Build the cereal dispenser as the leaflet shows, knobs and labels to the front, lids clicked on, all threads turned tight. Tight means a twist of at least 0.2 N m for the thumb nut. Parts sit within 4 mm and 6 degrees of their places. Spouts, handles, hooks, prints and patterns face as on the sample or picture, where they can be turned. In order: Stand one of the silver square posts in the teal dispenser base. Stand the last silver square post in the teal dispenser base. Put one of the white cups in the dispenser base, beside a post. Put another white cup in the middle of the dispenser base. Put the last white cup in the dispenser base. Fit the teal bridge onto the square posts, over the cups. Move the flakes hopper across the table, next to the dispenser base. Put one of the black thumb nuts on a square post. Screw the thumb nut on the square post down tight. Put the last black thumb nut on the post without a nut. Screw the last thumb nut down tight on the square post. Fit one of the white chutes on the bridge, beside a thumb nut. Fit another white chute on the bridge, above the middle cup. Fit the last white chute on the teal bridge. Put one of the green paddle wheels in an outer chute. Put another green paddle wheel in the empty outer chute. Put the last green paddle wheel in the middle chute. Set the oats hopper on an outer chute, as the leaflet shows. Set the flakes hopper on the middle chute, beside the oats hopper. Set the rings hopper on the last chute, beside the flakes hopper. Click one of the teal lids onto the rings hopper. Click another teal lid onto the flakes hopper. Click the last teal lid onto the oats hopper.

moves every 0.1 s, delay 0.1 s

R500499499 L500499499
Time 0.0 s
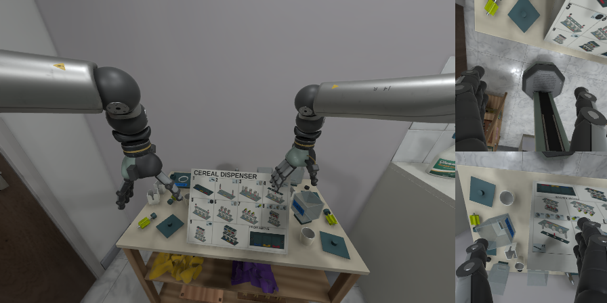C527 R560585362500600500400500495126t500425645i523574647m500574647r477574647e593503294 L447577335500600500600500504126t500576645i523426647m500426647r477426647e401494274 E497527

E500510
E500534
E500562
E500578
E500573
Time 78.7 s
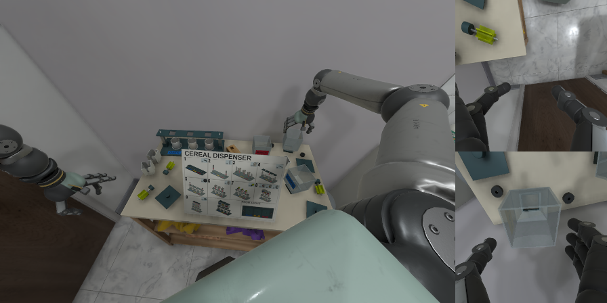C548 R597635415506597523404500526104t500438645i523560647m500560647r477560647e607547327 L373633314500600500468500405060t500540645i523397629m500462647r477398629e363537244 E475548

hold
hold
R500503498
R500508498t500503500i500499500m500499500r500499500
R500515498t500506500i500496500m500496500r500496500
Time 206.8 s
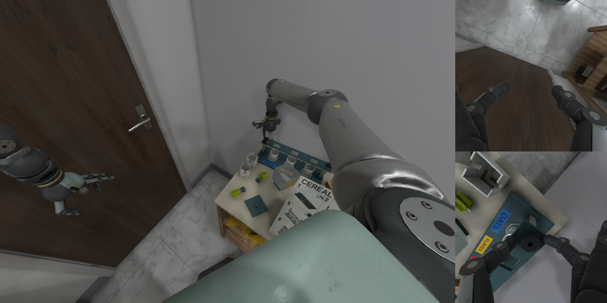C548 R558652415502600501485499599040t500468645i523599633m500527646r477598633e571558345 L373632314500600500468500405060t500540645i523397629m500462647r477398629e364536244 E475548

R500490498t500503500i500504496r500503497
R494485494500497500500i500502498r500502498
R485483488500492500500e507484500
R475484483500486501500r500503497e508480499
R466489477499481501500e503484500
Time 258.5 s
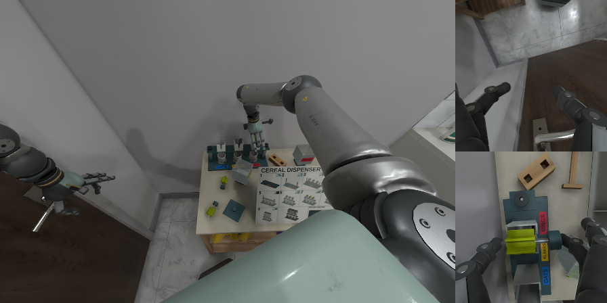C548 R543652411524597499506498400080t500448645i523578645m500546646r477579645e551550347 L373632314500600500468500405060t500540645i523397629m500462647r477398629e364536244 E475548

R501515497
R500513498
R500512498
R501510498
R501505498
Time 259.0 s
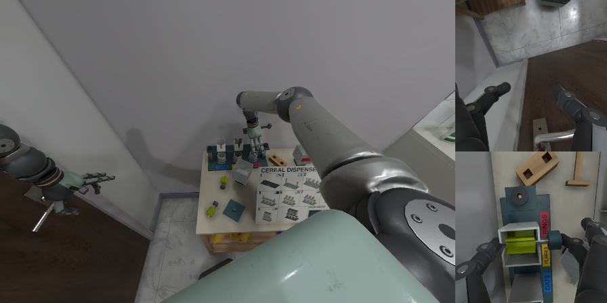C548 R543660411524597499506498400080t500448645i523578645m500546646r477579645e549557347 L373632314500600500468500405060t500540645i523397629m500462647r477398629e364536244 E475548

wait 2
Rt500510500m500485499
Rt500503500m500495500
Rt500499500m500501500
hold
Rt500499500
Rt500499500m500501500
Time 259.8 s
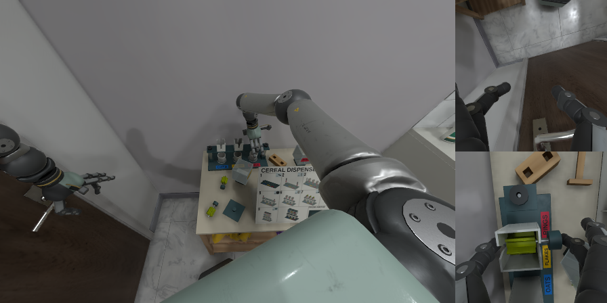C548 R543661411524597500506498400084t500446645i523578645m500548646r477579645e548559347 L373632314500600500468500405060t500540645i523397629m500462647r477398629e364536244 E475548

Rt500498501m500502500
Rt500498501
R501498498i500502499r500502499
R501492498t500497500i500512494m500504500r500512493
R501483497500501500500t500496500i500517491m500506500r500517490
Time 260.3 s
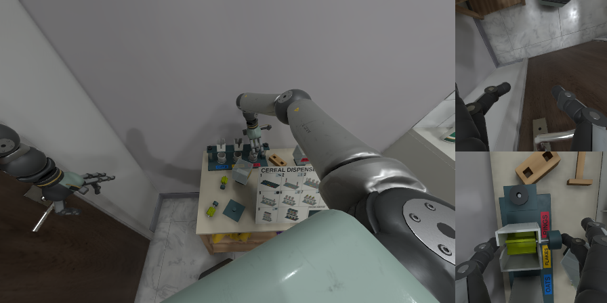C548 R543661411524597500506498400088t500444646i523579644m500550646r477580645e548559347 L373632314500600500468500405060t500540645i523397629m500462647r477398629e364536244 E475548

R499472495501505501500i500514492r500517489
R495466491503510501500t500495499i500515489m500497500r500514489
R483473479504515502500t500500499m500492500
R470484466504520503500t500504499m500489500
R463491460504522504500t500509500m500488500e512489499
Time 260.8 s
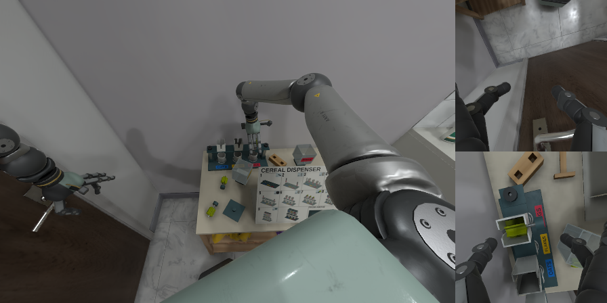C548 R538648405522598500488503401092t500440645i523601631m500549647r477598633e556548347 L373632314500600500468500405060t500540645i523397629m500462647r477398629e364536244 E475548

R462493459504521504500t500511500m500488500e505489499
R462494460504521504500t500511500m500488500e500488499
R464496460503521503500t500510500m500490500e494494500
R463498459503523504500t500509500m500495500e492497500
R463503460503524504500t500509500m500496500e488499501
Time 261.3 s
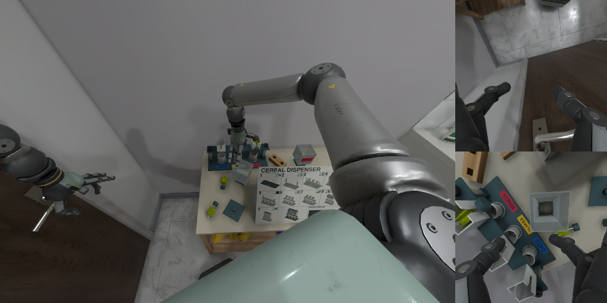C548 R517645384516599500450508414062t500453645i523602630m500533647r477598633e561542346 L373632314500600500468500405060t500540645i523397629m500462647r477398629e364536244 E475548

R466511462503526504500t500509500e488507502
R467520465503529505500t500510500e487515502
R473532469502530505500t500501500m500497500
R477539474502530506500t500504499i500498501m500492498r500504497
R484544481502528505500t500502500i500500499m500501500r500505496
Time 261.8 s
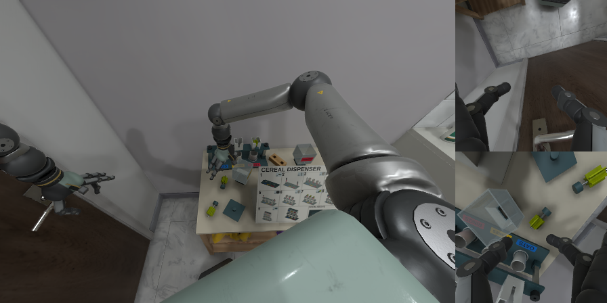C548 R499655366508600500414507450049t500463645i523602630m500530647r477598633e556547347 L373631314500600500468500405060t500540645i523397629m500462647r477398629e364536244 E475548

R490549486501527505500t500505500i500501499m500502500
R494549491501524504500t500502500i500502499m500501500
R497546494501521504500t500505499i500499501m500492498r500499500
R499533497501515503500t500502500i500500501m500501500r500501499
R501522499500509502500m500503501r500502498
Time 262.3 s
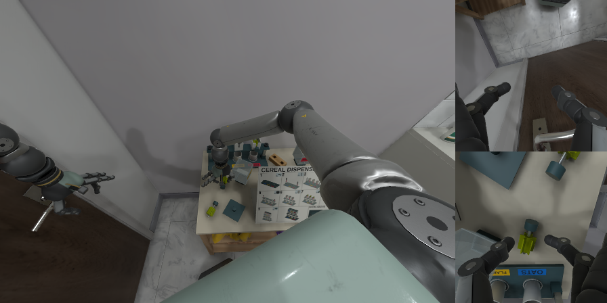C548 R493681360501600500400501493040t500467644i523602630m500525645r477600632e553567346 L373631314500600500468500405060t500540645i523397629m500462647r477398629e364536244 E475548

R501510500500504501500r500503497
Rr500504496
hold
Rr500503498
hold
Rr500503497
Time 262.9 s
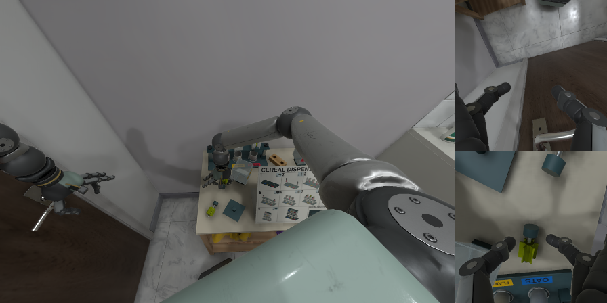C548 R494685360500600500400500499044t500468645i523602629m500530647r477601631e553571345 L373631314500600500468500405060t500540645i523397629m500462647r477398629e364536244 E475548

hold
R501499500r500501499
hold
hold
hold
R500503499
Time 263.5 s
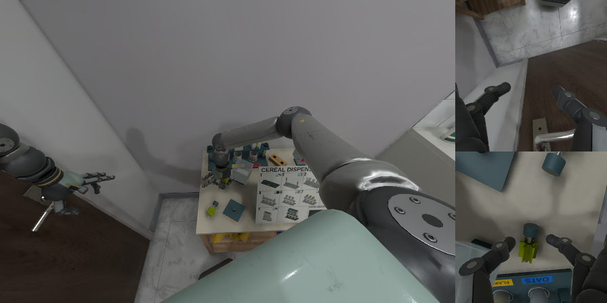C548 R494685361500600500400500499044t500468645i523602629m500530647r477603629e553571345 L373631314500600500468500405060t500540645i523397629m500462647r477398629e364536244 E475548

R500508499t500501500m500498500
R500514499t500505500m500495500
R500518499501501500500
R501516499t500505500m500495500
R501511499t500505500m500495500
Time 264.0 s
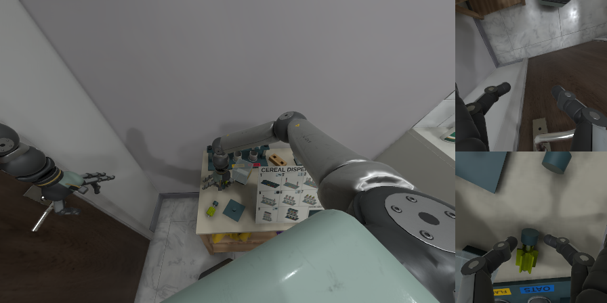C548 R493692360500600500400500500037t500471645i523602629m500526647r477603629e551575344 L373631314500600500468500405060t500540645i523397629m500462647r477398629e364536244 E475548

Rt500505500m500495500
R501501498t500505500m500495500
Rt500505500m500495500
Rt500500501m500499500
Rt500503499i500499501m500493498r500499501
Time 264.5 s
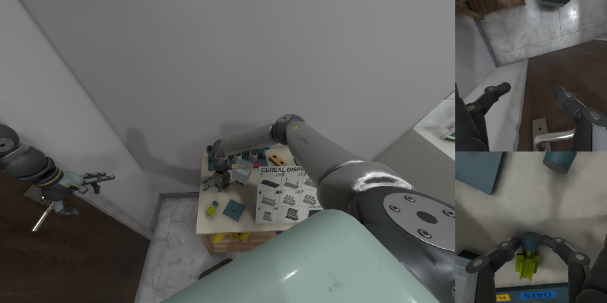C548 R493694360500600500400500500026t500476645i523602629m500521647r477603629e550577344 L373631314500600500468500405060t500540645i523397629m500462647r477398629e364536244 E475548

Rt500507497i500495504m500487495r500494505
R501498500t500511496i500494505m500484494
R501492500i500494505r500494505
R501483499t500511497i500494505m500485495r500494505
R500469499500498500500i500493505r500494505
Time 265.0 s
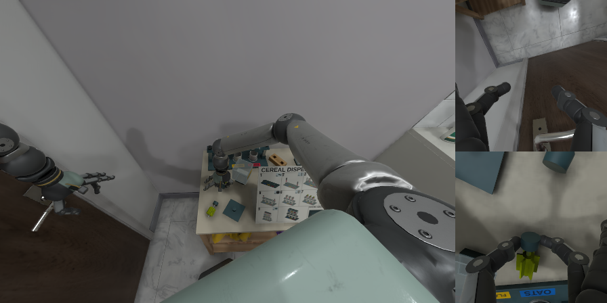C548 R493692360500600500400500500024t500477645i523596634m500519646r477597634e551576344 L373631314500600500468500405060t500540645i523397629m500462647r477398629e364536244 E475548

R500456501500496501500i500493505r500493505e508474506
R500449505500495501500i500493504r500494504e508469506
R501448509499495500500i500493504e506470505
R500449515499494499500i500493504r500496502e501472504
R500452522500494500500i500493504r500496502e500474503
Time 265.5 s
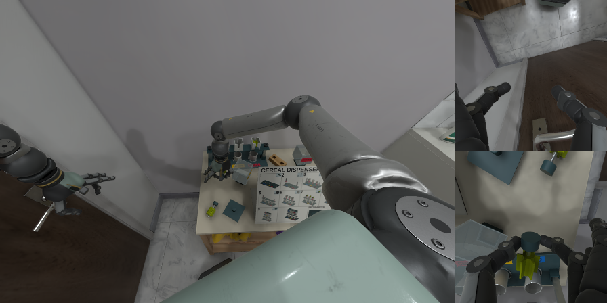C548 R493668364499600500400499492023t500477645i523586641m500519646r477588640e556563347 L373632314500600500468500405060t500540645i523397629m500462647r477398629e364536244 E475548

R499457531500495500500i500494503r500496502e494476502
R499463537500495500500r500495502e488479502
R498470542500494500500e480483500
R499475547500495500500i500498501r500495502
R499482547500495499500
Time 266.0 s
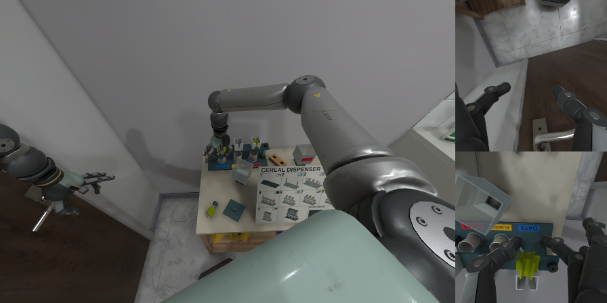C548 R492648383499600500402499481023t500477645i523579644m500519646r477581643e553550347 L373632314500600500468500405060t500540645i523397629m500462647r477398629e364536244 E475548

R499489544500495499500
R499499529501496500500
R500507514501497500500
R502506504
hold
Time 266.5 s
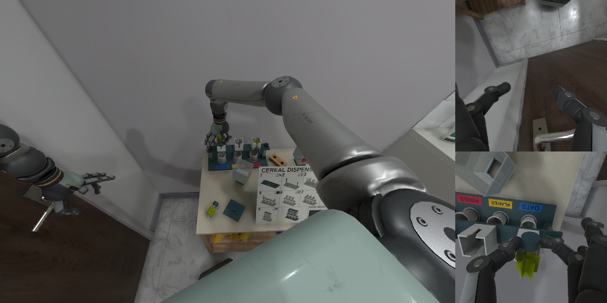C548 R492646399500600499403500474023t500477645i523578645m500519646r477579644e539550346 L373632314500600500468500405060t500540645i523397629m500462647r477398629e364536244 E475548

hold
hold
R501504498503502498500
R501508497506503497500
R501512497
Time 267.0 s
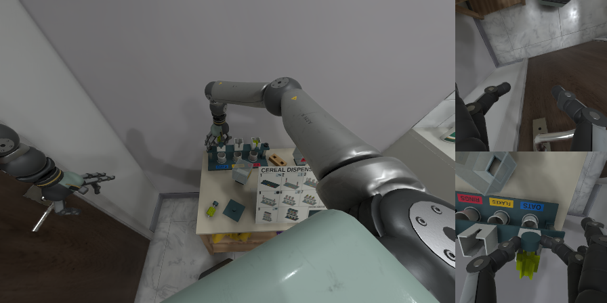C548 R492647400502600502403502476023t500477645i523578645m500519646r477579644e539550346 L373632314500600500468500405060t500540645i523397629m500462647r477398629e364536244 E475548

R501513498502501499500
R501515499
R501515499
R501515499
R501514498
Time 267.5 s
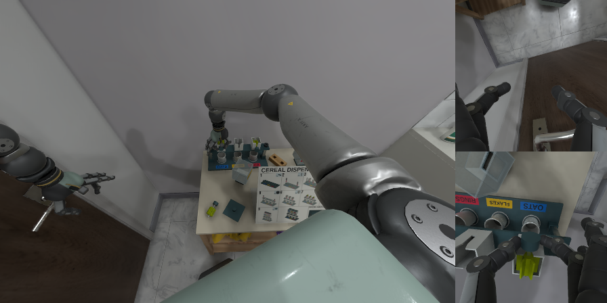C548 R492655399503600505403504477023t500477645i523578645m500519646r477579644e538555346 L373632314500600500468500405060t500540645i523397629m500462647r477398629e364536244 E475548

R501512498
R502510499
R502506499
hold
hold
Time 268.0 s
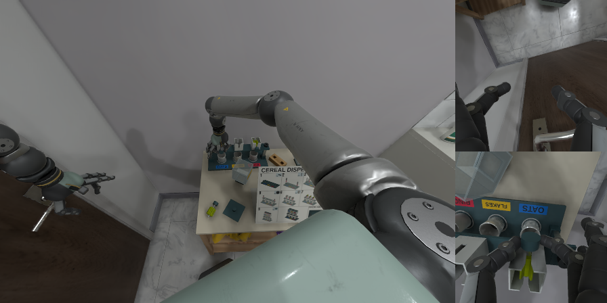C548 R492661399503600505403504477023t500477645i523578645m500519646r477579644e536559346 L373632314500600500468500405060t500540645i523397629m500462647r477398629e364536244 E475548

hold
hold
R501499498
hold
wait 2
Rt500506498m500492498
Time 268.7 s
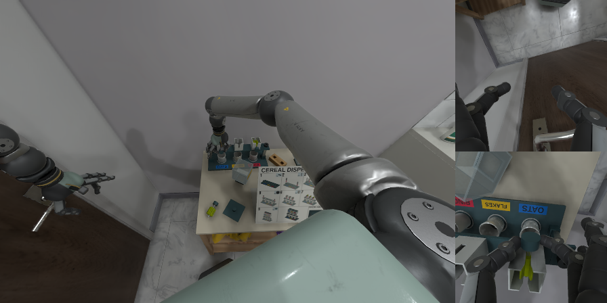C548 R492661399503600505403504477023t500477645i523578645m500519646r477579644e536559346 L373632314500600500468500405060t500540645i523397629m500462647r477398629e364536244 E475548

Rt500500499m500499500
Rt500499500m500501500
Rt500499500
Rt500499500m500501499
Rt500499500
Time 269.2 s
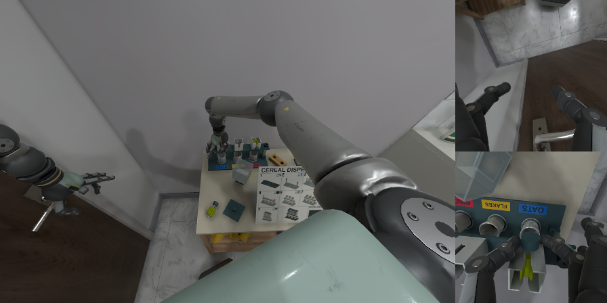C548 R492661399503600505403504477027t500476645i523578645m500521647r477579644e536559346 L373632314500600500468500405060t500540645i523397629m500462647r477398629e364536244 E475548

Rt500495500i500502499m500505500r500502499
Rt500495500i500513493m500506500r500512494
Ri500516490m500505501r500514492
Rt500498500i500516489r500514492
R501495498i500513491r500513491
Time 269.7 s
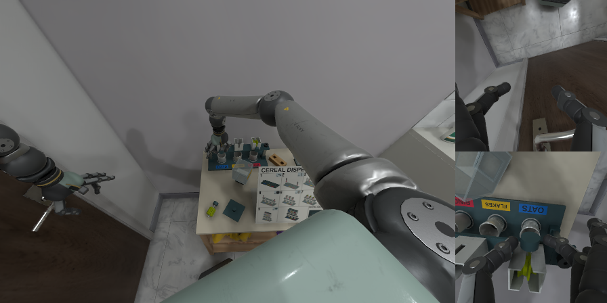C548 R492661399503600505403504477036t500471645i523588640m500526646r477588640e536559346 L373632314500600500468500405060t500540645i523397629m500462647r477398629e364536244 E475548

R501488498i500510493m500501500r500510492
R501484494499494500500
R501485486499485499500i500502498r500504497
R499490478499476499500t500497500i500501499m500504500r500503498e508483503
R497496473498469499500t500493500m500507500r500504497e507487501
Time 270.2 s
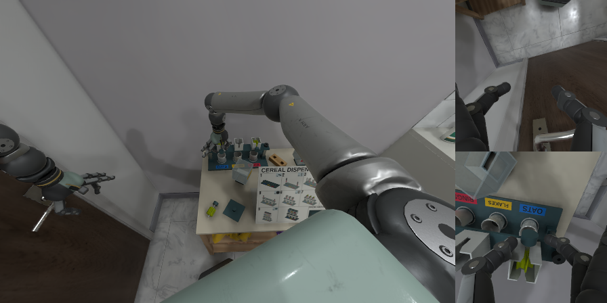C548 R491656397503600505406505467039t500471645i523602630m500527647r477599632e540555346 L373632314500600500468500405060t500540645i523397629m500462647r477398629e364536244 E475548

R497500470498466499500t500490500i500503497m500510500e506491501 Le501500503
R497502469498465499500t500488500m500511500
R497501470499465499500t500488500m500512500
R498504470498465499500t500488500m500512500
R497502471498465499500t500487500m500512500
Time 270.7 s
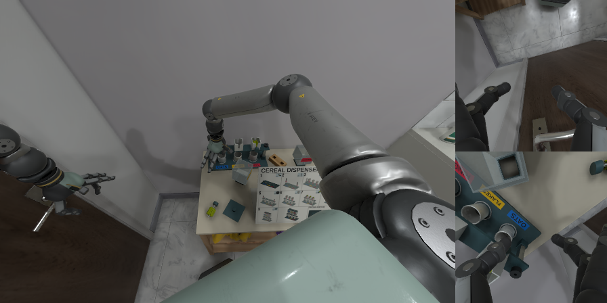C548 R489656380503600504449505414066t500458645i523601631m500542647r477603629e545547347 L373632314500600500468500405060t500540645i523397629m500462647r477398629e364536244 E475548

R496501470499465499500t500487500m500512500
R497502469499465499500t500487500m500512500e496489499
R497502470498465499500
R497502470498465499500
R496502471499465500500
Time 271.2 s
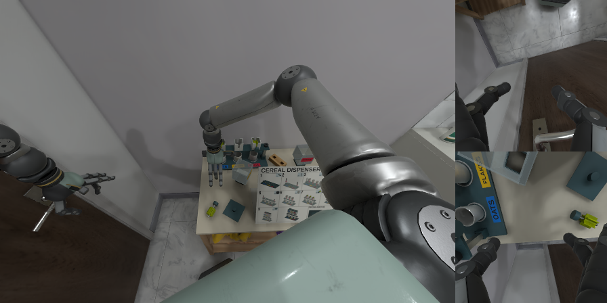C548 R487658366502600503507503400097t500442645i523601631m500557647r477603629e545543347 L373632314500600500468500405060t500540645i523397629m500462647r477398629e364536244 E475548

R496503472499465500500e497503500
R498504473499465499500e496504500
R498505474499466499500e492501499
R497506475499465500500t500499500e491501499
R498507476499465500500e495510500
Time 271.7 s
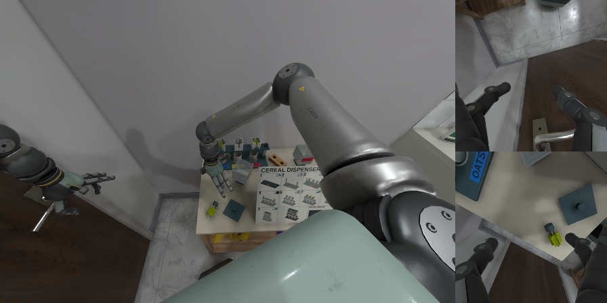C548 R484660351502600503567501426100t500440645i523601631m500559647r477603629e542542347 L373632314500600500468500405060t500540645i523397629m500462647r477398629e364536244 E475548

R498509477499465499500e501519502
R498510479499465499500e497516501
R498510480499464500500e491508499
R498512481499465500500e494512500
R499514482499466500500e494515500
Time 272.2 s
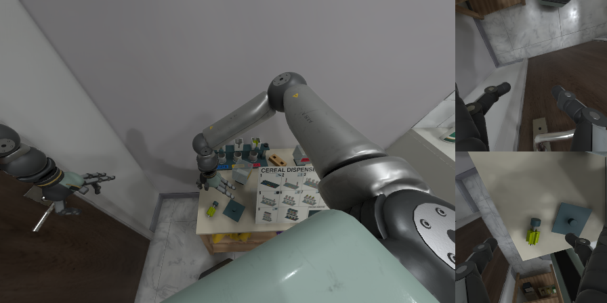C548 R482665339501600502599500484101t500439645i523601631m500559647r477603629e540548347 L373632314500600500468500405060t500540645i523397629m500462647r477398629e364536244 E475548

R499515484499465500500e492511499 Le501500503
R500515486500465500500e494514499 Le501500503
R500517488500465500500e496516499
R500520490499465500500e496521498
R499521492500465500500e497519498
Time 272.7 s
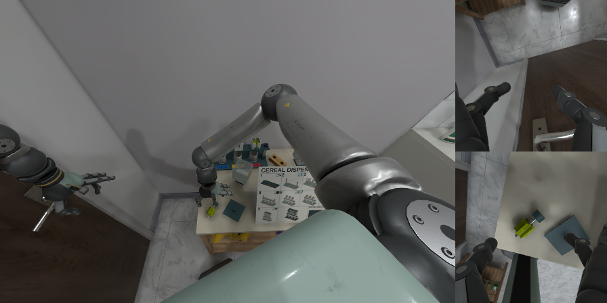C548 R481673331500600501588499547101t500439645i523601631m500559647r477603629e537555346 L373632314500600500468500405060t500540645i523397629m500462647r477398629e364536244 E475548

R500522494500466501500e498522497
R501521496500470501500e498519497
R502515498500479500500
R501509499500487500500
hold
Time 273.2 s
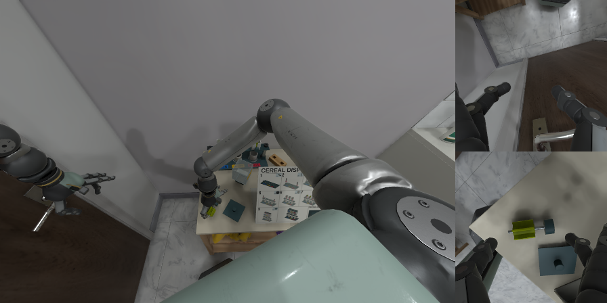C548 R480685329500600500549500587101t500439645i523601631m500559647r477603629e535565345 L373632314500600500468500405060t500540645i523397629m500462647r477398629e364536244 E475548

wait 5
R501500500
hold
hold
hold
R502503499
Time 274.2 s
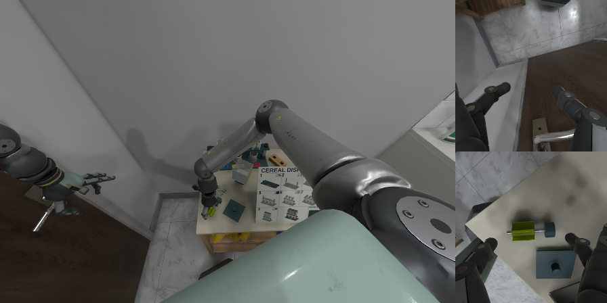C548 R480686329500600500545500589101t500439645i523601631m500559647r477603629e535565345 L373632314500600500468500405060t500540645i523397629m500462647r477398629e364536244 E475548

R502508499t500502500i500502498m500499500
R501514500t500505500m500496500
R501517500
R501515499t500504500i500502498m500496500
R501511499m500496500
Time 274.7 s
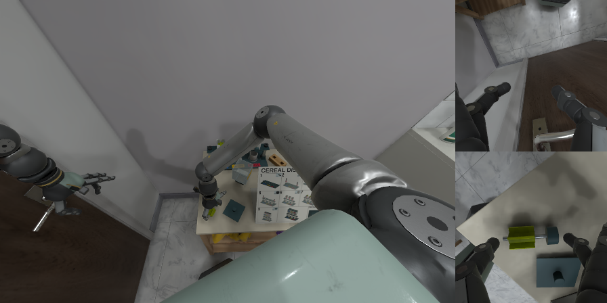C548 R481693329500600500545500589094t500443645i523600631m500555647r477603629e534569344 L373632314500600500468500405060t500540645i523397629m500462647r477398629e364536244 E475548

Rt500502500m500496500
Rt500502500m500496500
Rt500503500m500496500
Rt500504500m500496500
Rm500496500
Rt500504500m500496500
Rt500501500m500497500r500499501
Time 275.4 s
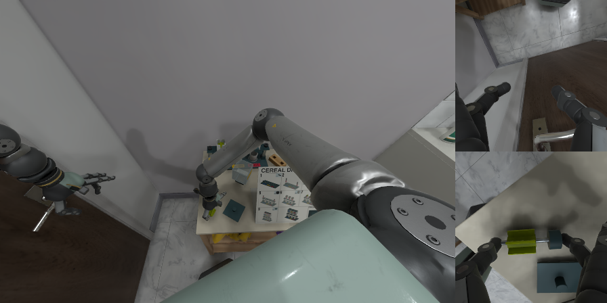C548 R481695329500600500545500589083t500447645i523600632m500549647r477603629e533571343 L373632314500600500468500405060t500540645i523397629m500462647r477398629e364536244 E475548

Rt500505501i500501499m500490500r500496503
Rt500510500i500497502m500484499r500494505
Rt500511500i500494505m500483499r500494505
Rt500514500i500494505m500482499r500494505
Ri500496503r500494505
Ri500496502r500493505
Ri500497502m500481499r500493504
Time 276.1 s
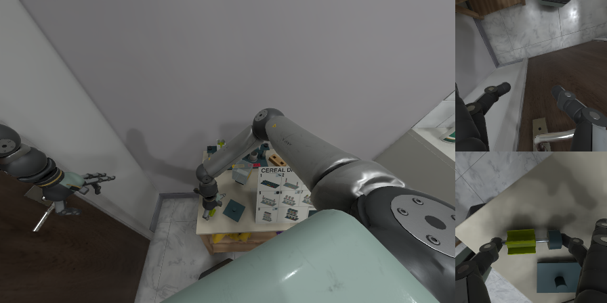C548 R481695329500600500545500589081t500448645i523593638m500547647r477595636e533571343 L373632314500600500468500405060t500540645i523397629m500462647r477398629e364536244 E475548

R501493499i500497502m500481498r500493504
R501484500500503500500i500495503r500493504
R502471502500513500500i500496502r500493504
R503461504500524501500r500493504
R506457511500531501500i500497501
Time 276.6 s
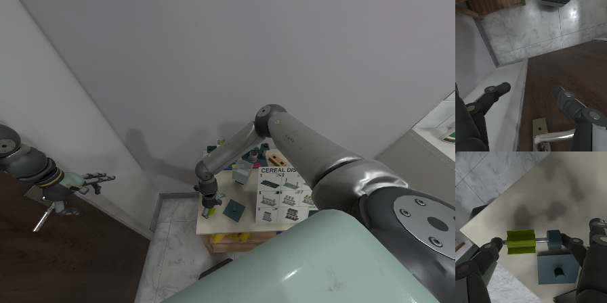C548 R481688329500600500553500585080t500448645i523586642m500547647r477584642e536567344 L373632314500600500468500405060t500540645i523397629m500462647r477398629e364536244 E475548

R510460518499533500500i500496502r500496502
R513465526499534500500i500495502
R515470531499535500500i500495502
R517474535499534500500
R518475539500534499500
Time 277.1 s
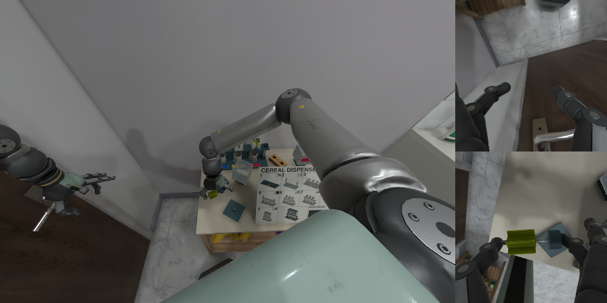C548 R486668340499600500592501538080t500449645i523580644m500547647r477579645e550557347 L373632314500600500468500405060t500540645i523397629m500462647r477398629e364536244 E475548

R520477541500535499500
R520479542500534500500
R521481545500534500500
R521483545500532500500
R522484546500532500500e507494500
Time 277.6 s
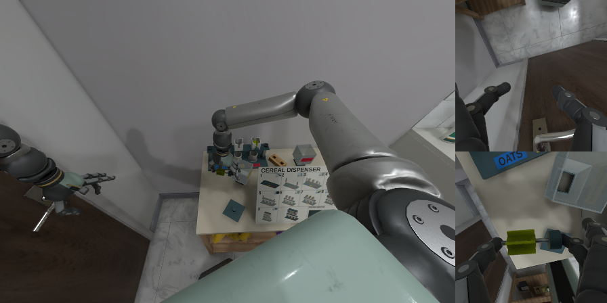C548 R496656363499600500597501474080t500448645i523579644m500547647r477578645e562553347 L373632314500600500468500405060t500540645i523397629m500462647r477398629e364536244 E475548

R521484546500532500500e502495501
R521484545501532500500e497496500
R522485545501532499500e492493501 Le501501504
R521486544500532499500e484492502
R521486546500533500500e481498502
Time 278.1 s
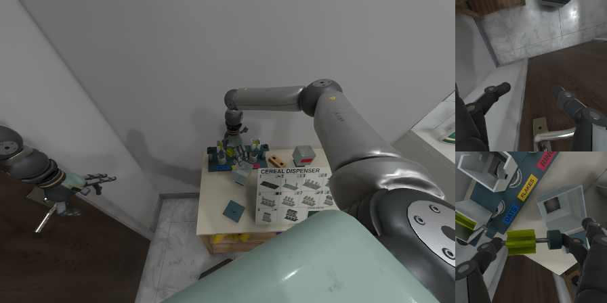C548 R508649388499600500564500423080t500448645i523579644m500547647r477578645e564551346 L373633314500600500468500405060t500540645i523397629m500462647r477398629e364537244 E475548

R519489543501532500500
R518498535501531499500
R511504522501524500500
R505508510501516500500
R502506502500508500500
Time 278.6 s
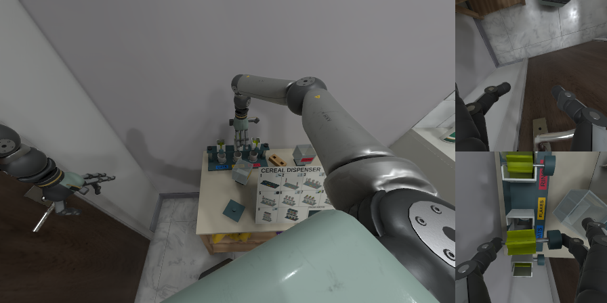C548 R518645409499600500512500401080t500448645i523579644m500547647r477578645e554551347 L373632314500600500468500405060t500540645i523397629m500462647r477398629e364536244 E475548

hold
R501499498
hold
hold
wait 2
R501499497
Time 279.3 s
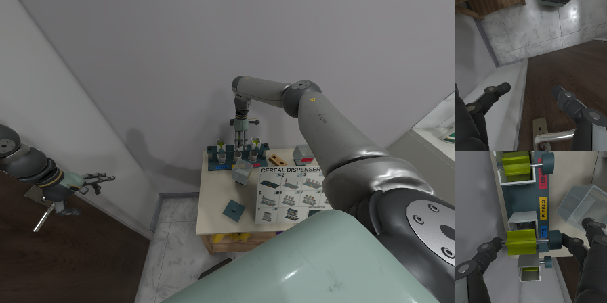C548 R518647410499600499505499400080t500448645i523579644m500547647r477578645e552553347 L373632314500600500468500405060t500540645i523397629m500462647r477398629e364536244 E475548

hold
hold
hold
R500503498500499499500
R500508498499498499500
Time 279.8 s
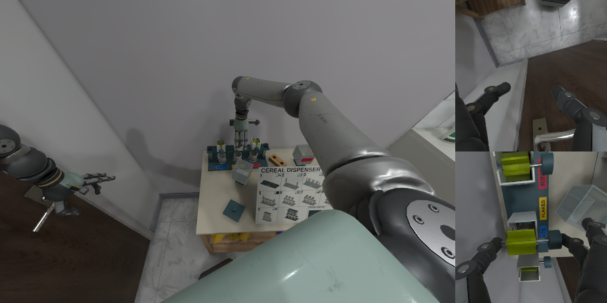C548 R518647409499600499506500400080t500448645i523579644m500547647r477578645e553553347 L373632314500600500468500405060t500540645i523397629m500462647r477398629e364536244 E475548

R500512498
R500514498
R501514498
R501514498
R501513498
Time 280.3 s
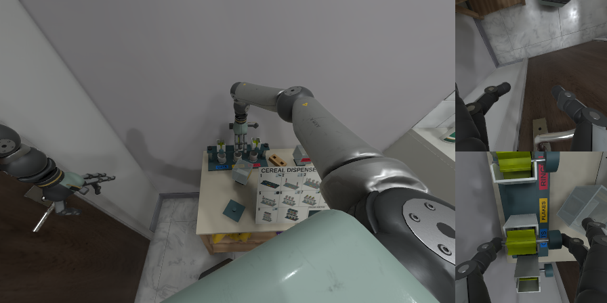C548 R518654409500600498507498400080t500448645i523579644m500547647r477578645e549557347 L373632314500600500468500405060t500540645i523397629m500462647r477398629e364536244 E475548

R501513498
R501512498
R501510498
R501505497
hold
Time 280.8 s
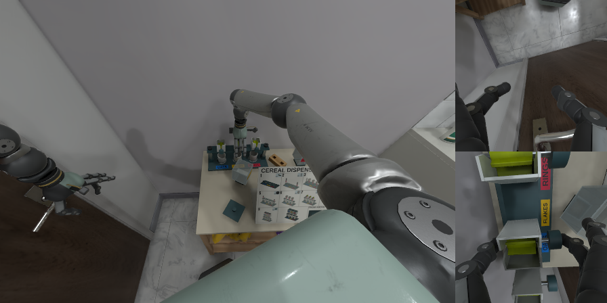C548 R518661410500600498507498400080t500448645i523579644m500547647r477578645e546562346 L373632314500600500468500405060t500540645i523397629m500462647r477398629e364536244 E475548

hold
hold
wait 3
R501499497
hold
hold
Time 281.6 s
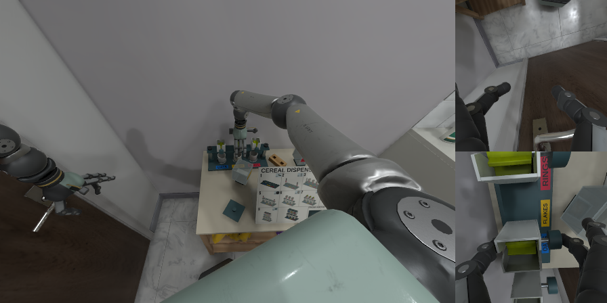C548 R518661409500600499507499400080t500448645i523579644m500547647r477578645e546562346 L373632314500600500468500405060t500540645i523397629m500462647r477398629e364536244 E475548

Rt500511500i500499501m500486499r500499500
Rt500508501i500498501m500491501
Rt500499502i500497501m500502503r500498500
Rt500483502i500497501m500513503r500497501
Rt500477499i500497501m500525499
Rt500480498r500498501
hold
